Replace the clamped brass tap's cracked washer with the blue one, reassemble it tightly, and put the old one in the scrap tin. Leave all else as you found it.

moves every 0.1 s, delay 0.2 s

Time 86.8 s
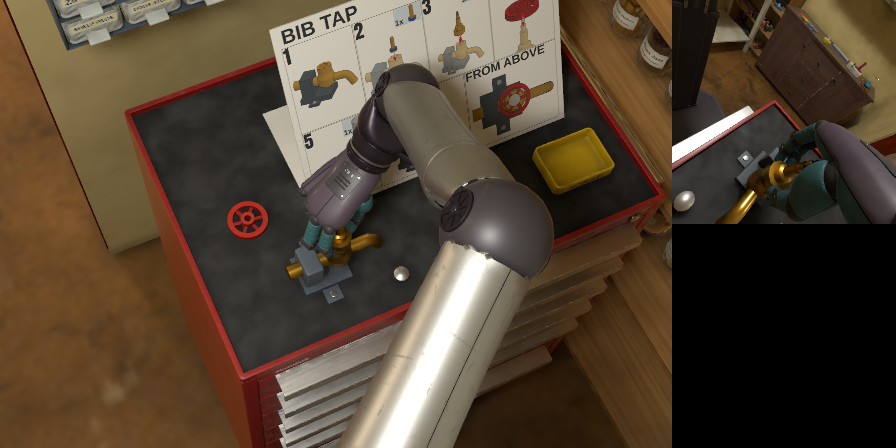C565 R513802387500600500425500433026t516526624i524568625m507567625r490543556l478542551e543698339

R501481500500503500500
R507481503500510500500
R514486507500520500500
R524497513500534500500
R533508518500545500500
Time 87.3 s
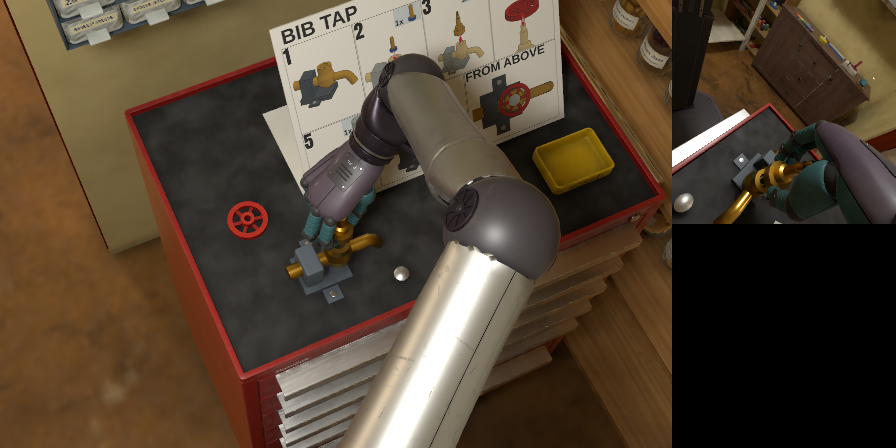C565 R514795388500600500421500439026t516526624i524568625m507567625r490543556l478542551e545693336

R539519521500554500500
R541526523501559500500
R538533521501560500500
R534537519501558500500
R526539514501550500500
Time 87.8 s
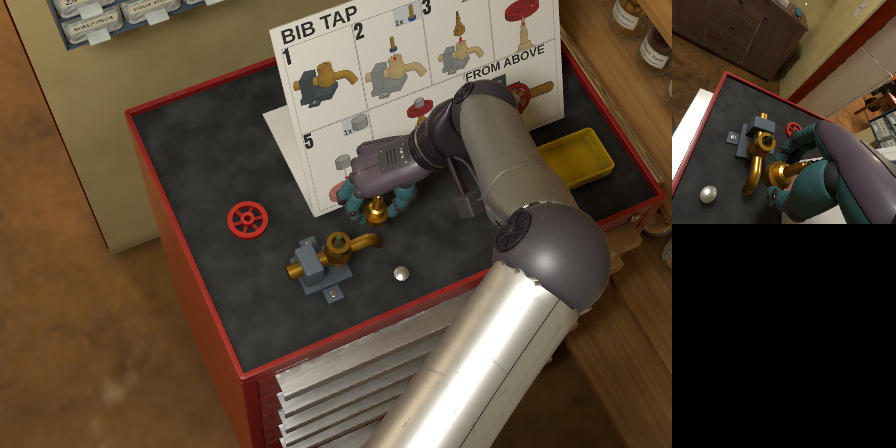C565 R529802397500600499400500509026t516526624i524568625m507567625r490543556l478542551e557695329

R520538510501540499500
R511532505501526499500
R505524502501514499500
R501515500500506500500t501520494
R500508499t501516496i498491498m500494498
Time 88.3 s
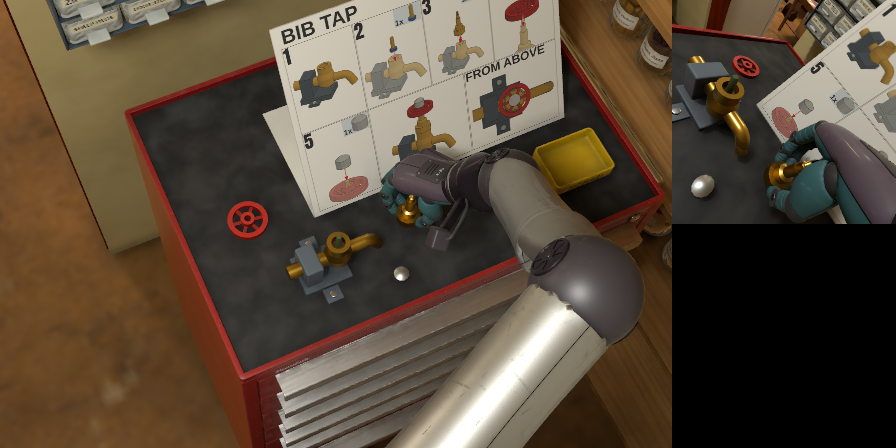C565 R539818403500600500426500567026t516526624i524568625m507567625r490543556l478542551e563702327

Rt500505499i499497499m500498499
R499501499501499500500t500499500i500501500m500501500
Rt500497500i500503500m500503500
Rt500495500i500505500m500505500
Rt500493500i500507500m500508500r500498503l500499501
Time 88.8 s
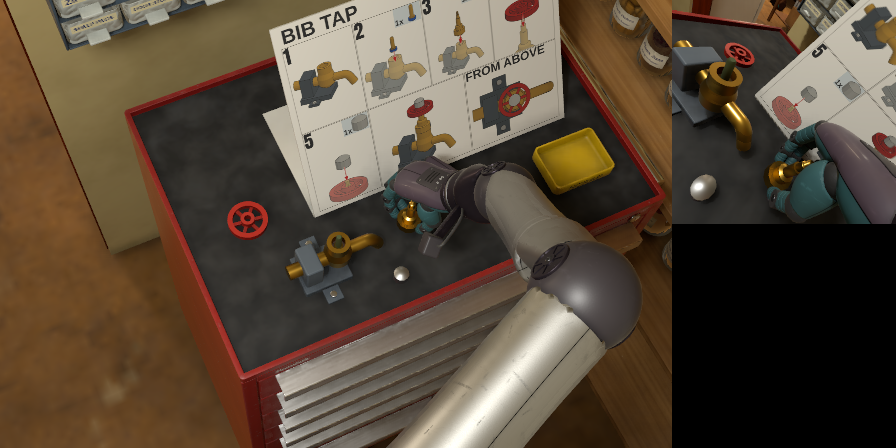C565 R539821403500600500427500569029t516525624i523569625m507568625r490543556l478542551e563704327

Ri500504500m500506500r500497504l501498505
Rt500497500r500498506l500499504
Rl500499503
Rl500500502
R500499498r500500502
